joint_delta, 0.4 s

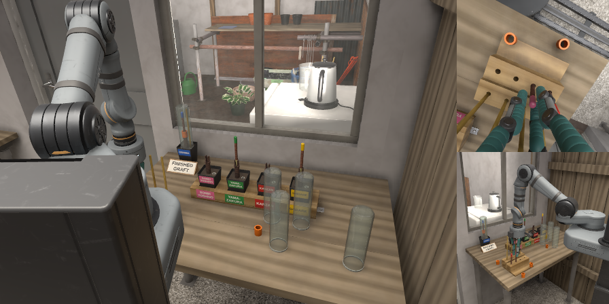R joints -41 35 50 126 23 4 -72, 475 142 115, 1 3 -100, -79 61 1, 19. Torso joints 885. Base. Camera -339 -234 723, 87 8 -48, 6 -100 -5

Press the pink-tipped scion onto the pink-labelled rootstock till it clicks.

R493511503496504499493481 B500500500
